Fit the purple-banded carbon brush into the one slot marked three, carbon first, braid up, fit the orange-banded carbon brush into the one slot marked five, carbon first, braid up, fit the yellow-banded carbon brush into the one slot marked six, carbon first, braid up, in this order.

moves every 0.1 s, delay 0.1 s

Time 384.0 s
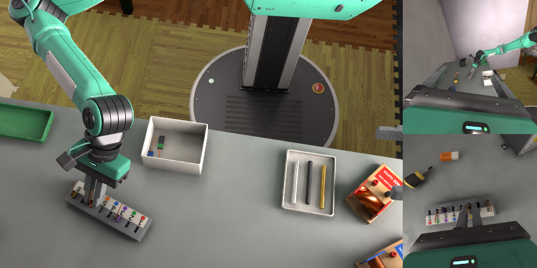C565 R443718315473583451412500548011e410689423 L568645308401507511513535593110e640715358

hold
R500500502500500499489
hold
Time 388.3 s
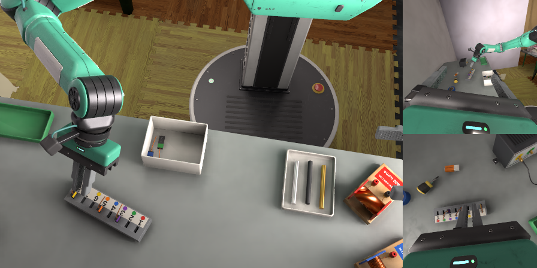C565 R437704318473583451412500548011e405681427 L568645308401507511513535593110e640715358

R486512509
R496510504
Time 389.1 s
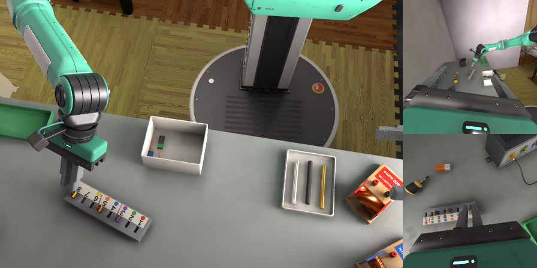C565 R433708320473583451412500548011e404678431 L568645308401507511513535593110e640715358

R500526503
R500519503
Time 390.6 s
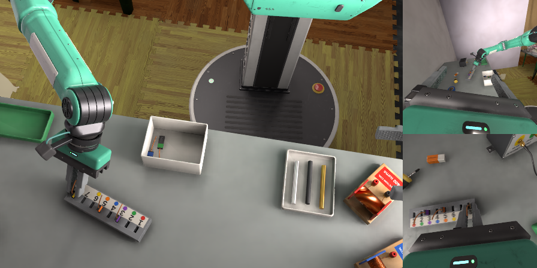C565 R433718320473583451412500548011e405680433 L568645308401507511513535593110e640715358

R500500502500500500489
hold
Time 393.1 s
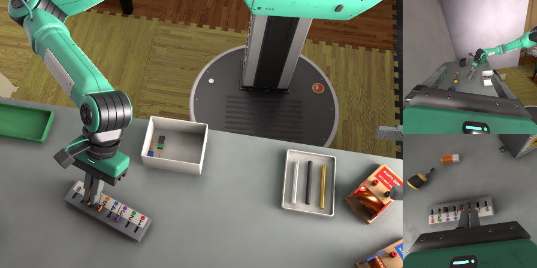C565 R443716315473583451412500548004e409689423 L568645308401507511513535593110e640715358

R500506501
hold
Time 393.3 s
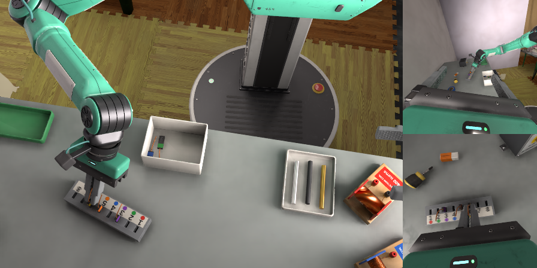C565 R443718315473583451412500548004e410689423 L568645308401507511513535593110e640715358

R500501502
hold
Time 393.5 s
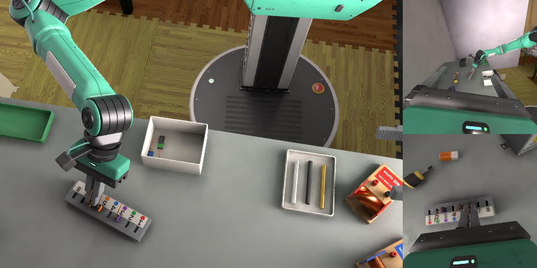C565 R443718315473583451412500548004e410690423 L568645308401507511513535593110e640715358

hold
R500501502500500500510
R500501502500500500507
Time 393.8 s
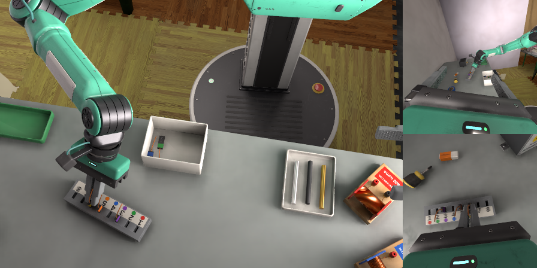C565 R443718315473583451412500548004e410690423 L568645308401507511513535593110e640715358

hold
hold
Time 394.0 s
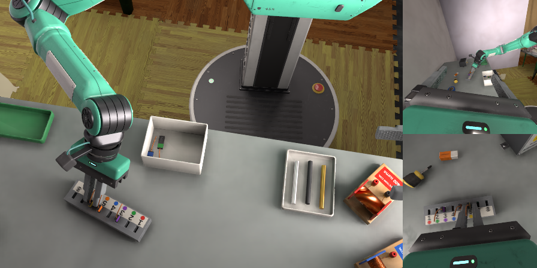C565 R443719315473583451412500548011e410690424 L568645308401507511513535593110e640715358

R500495501
R500486501
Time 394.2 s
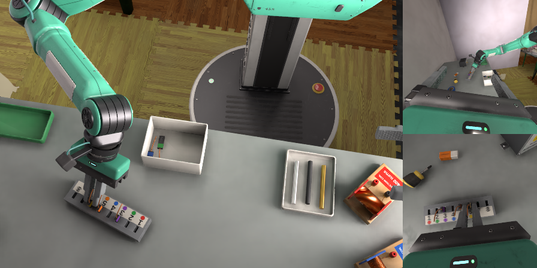C565 R443719315473583451412500548011e410690424 L568645308401507511513535593110e640715358

R500475502
R500464502
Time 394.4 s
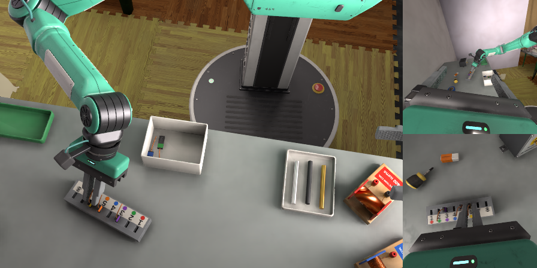C565 R443713315473583451412500548011e409688422 L568645308401507511513535593110e640715358

R500468502
R501482501
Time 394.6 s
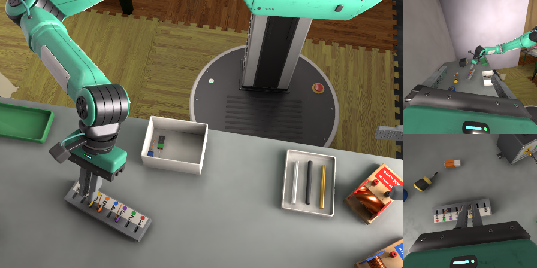C565 R443707315473583451412500548011e409687421 L568645308401507511513535593110e640715358

hold
hold
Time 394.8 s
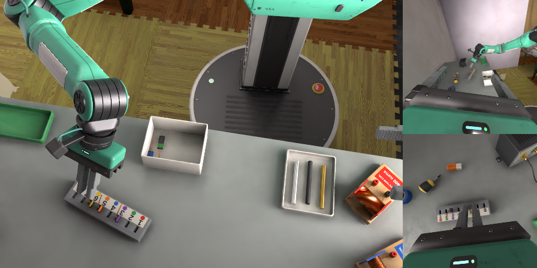C565 R443705315473583451412500548011e409686420 L568645308401507511513535593110e640715358

hold
R500500502
R501497503500501500540
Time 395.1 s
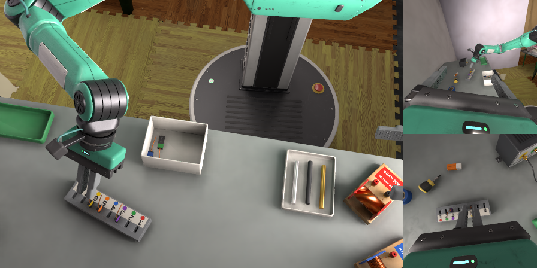C565 R443705315473583451412500548011e409686420 L568645308401507511513535593110e640715358

R506482512500501500540
R511465522499500500540
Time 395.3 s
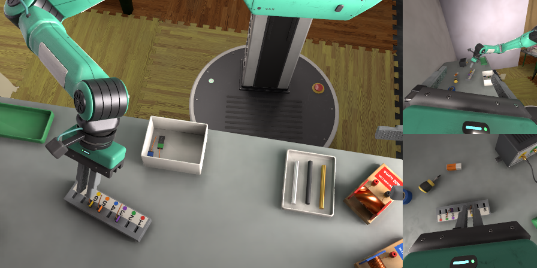C565 R444702317473583452412500548034e409685420 L568645308401507511513535593110e640715358

R513455527499500500540
R513458527500500500540
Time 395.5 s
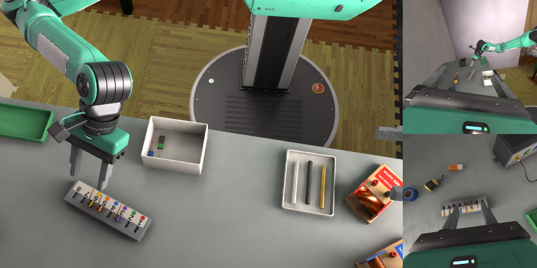C565 R446695321473583451412500548062e408684420 L568645308401507511513535593110e640715358

R508473517500500500537
hold
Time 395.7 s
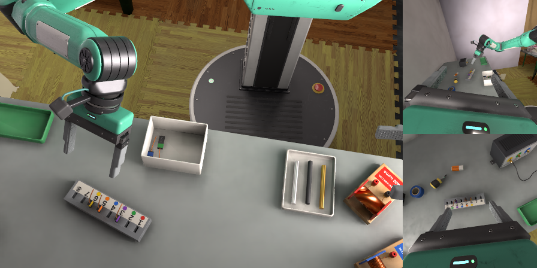C565 R449686326473583451412500548110e407680419 L568645308401507511513535593110e640715358

hold
hold
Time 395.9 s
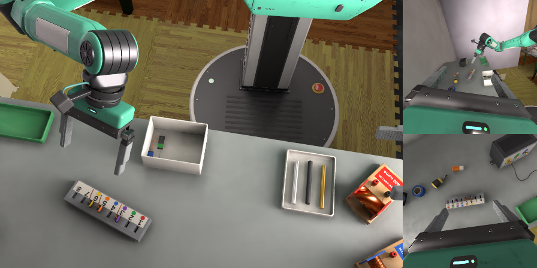C565 R449686326473583451412500548110e407680419 L568645308401507511513535593110e640715358

hold
hold
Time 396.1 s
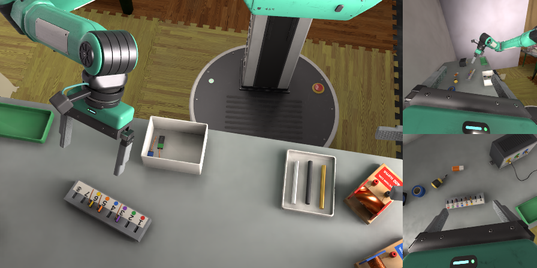C565 R449686326473583451412500548110e407680419 L568645308401507511513535593110e640715358

hold
hold
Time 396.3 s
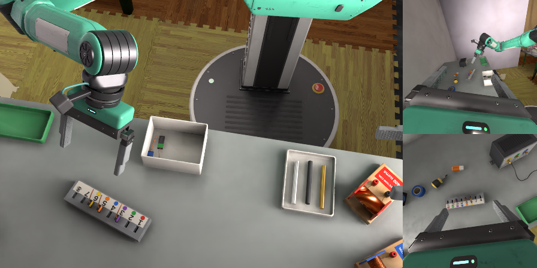C565 R449686326473583451412500548110e407680419 L568645308401507511513535593110e640715358

hold
hold
